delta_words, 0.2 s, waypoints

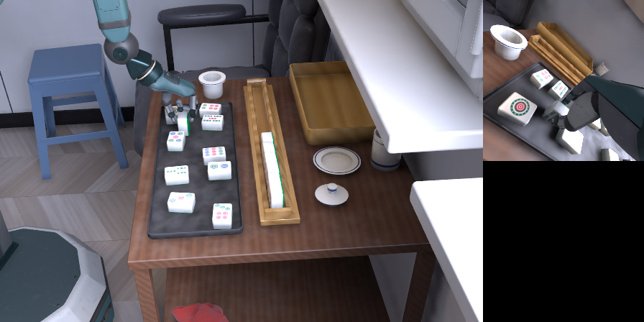R -165 731 1188, 1 100 5, 100 -1 4, 11, tips 15 29 125, 16 66 125, 6 44 67. Camera 779, -2 59 81, 100 3 0

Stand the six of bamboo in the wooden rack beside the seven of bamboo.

R up 2 away 2 tipnear 14 ccw 20 tipright 3 close 11t500505499i501495499m500500500
